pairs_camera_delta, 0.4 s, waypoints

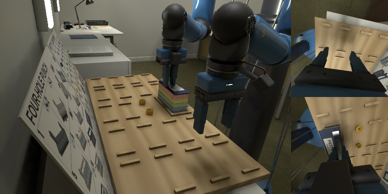R 86 -54 751, -3 91 41, -94 12 -32, 17. L 158 63 484, -3 91 41, -94 12 -32, 68. Base. Camera 372, 3 -91 -41

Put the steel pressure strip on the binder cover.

R: position x=+0 y=+4 z=+2 rotation rx=-0.1 ry=+0.0 rz=+0.0 grip=-6 | base forward=+0 left=+0 turn_left=+0.0
